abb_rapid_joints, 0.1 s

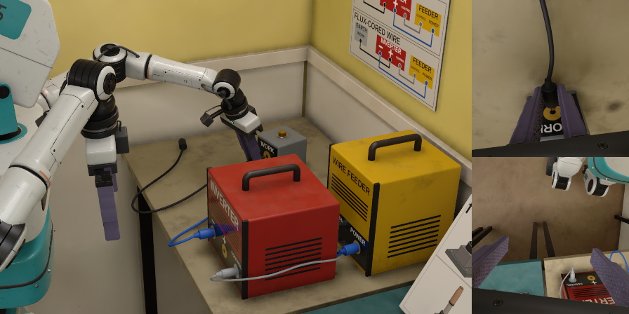R joints 158 58 -107 112 -40 108 -122, 285 -249 329, 4 10 -99, -2 99 10, 128. L joints 105 44 -115 66 -90 68 -129, 648 402 54, 31 16 -94, -46 89 0, 21. Torso joints 320. Base. Camera 342 -1453 1066, 12 87 -47, 99 -14 0
T_ROB_R: MoveAbsJ [157.5,58.5,-107.2,111.5,-40.4,108.4,-121.8], vmax, fine, tool0;
T_ROB_R: g_MoveTo 128.0;
T_ROB_L: MoveAbsJ [104.7,43.5,-114.7,66.4,-90.1,67.8,-129.2], vmax, fine, tool0;
T_ROB_L: g_MoveTo 21.5;
Set_torso [320.1];
Set_base [0.0,0.0,0.0];

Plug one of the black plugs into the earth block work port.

T_ROB_L: MoveAbsJ [104.1,42.7,-114.4,64.3,-89.7,67.7,-130.5], vmax, fine, tool0;
T_ROB_L: g_MoveTo 0.0;
